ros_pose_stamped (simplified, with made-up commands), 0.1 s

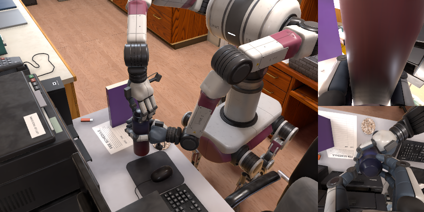R 654 -37 236, -1 3 -100, -5 100 3, 48, tips 0 -34 144, 23 20 146, 0 32 146, -23 24 146. L 680 -76 151, 59 -81 0, 81 59 -1, 2, tips 0 12 141, 23 -7 142, 0 -7 142, -23 -7 142. Camera 1153 613 929, -52 -58 -63, -75 66 1
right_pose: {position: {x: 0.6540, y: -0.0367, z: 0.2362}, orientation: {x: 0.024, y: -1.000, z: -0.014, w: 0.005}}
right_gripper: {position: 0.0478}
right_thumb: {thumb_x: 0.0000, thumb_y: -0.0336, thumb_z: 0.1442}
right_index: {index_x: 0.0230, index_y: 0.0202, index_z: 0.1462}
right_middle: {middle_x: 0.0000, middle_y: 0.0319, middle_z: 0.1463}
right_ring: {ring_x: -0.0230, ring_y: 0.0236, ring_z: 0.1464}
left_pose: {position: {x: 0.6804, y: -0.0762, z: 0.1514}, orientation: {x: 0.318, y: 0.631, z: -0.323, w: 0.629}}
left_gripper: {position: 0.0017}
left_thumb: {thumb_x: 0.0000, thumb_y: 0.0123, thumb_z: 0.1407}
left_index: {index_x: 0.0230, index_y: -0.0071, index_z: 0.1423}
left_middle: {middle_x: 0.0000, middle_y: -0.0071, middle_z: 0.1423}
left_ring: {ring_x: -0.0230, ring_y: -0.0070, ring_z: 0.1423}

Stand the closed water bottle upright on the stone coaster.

right_pose: {position: {x: 0.6541, y: -0.0368, z: 0.2354}, orientation: {x: 0.009, y: -1.000, z: -0.015, w: 0.006}}
right_gripper: {position: 0.0328}
right_thumb: {thumb_x: 0.0000, thumb_y: 0.0019, thumb_z: 0.1305}
right_index: {index_x: 0.0230, index_y: 0.0034, index_z: 0.1402}
right_middle: {middle_x: 0.0000, middle_y: 0.0109, middle_z: 0.1403}
right_ring: {ring_x: -0.0230, ring_y: 0.0027, ring_z: 0.1392}
left_pose: {position: {x: 0.6813, y: -0.0759, z: 0.1527}, orientation: {x: 0.309, y: 0.640, z: -0.308, w: 0.633}}
left_gripper: {position: 0.0000}
left_thumb: {thumb_x: 0.0000, thumb_y: -0.0099, thumb_z: 0.1293}
left_index: {index_x: 0.0230, index_y: 0.0012, index_z: 0.1399}
left_middle: {middle_x: 0.0000, middle_y: 0.0011, middle_z: 0.1399}
left_ring: {ring_x: -0.0230, ring_y: 0.0011, ring_z: 0.1399}
